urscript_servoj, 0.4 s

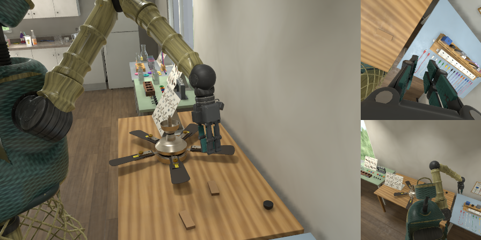R joints 137 -10 -65 125 -130 45 106, 428 -622 1226, -6 -19 -98, -28 -94 20, 24. Torso joints 789. Base. Camera -285 -1203 1708, 65 66 -39, 70 -72 -4
servoj([2.3868, -0.1688, -1.1300, 2.1811, -2.2652, 0.7786, 1.8462])
rq_move(200)
set_torso([0.789])
set_base([0.000, 0.000, 0.0000])

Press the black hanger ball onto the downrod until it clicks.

servoj([2.3344, -0.0847, -0.9951, 2.0934, -2.1979, 0.7098, 1.7466])
rq_move(106)
set_base([0.000, 0.000, 0.0002])
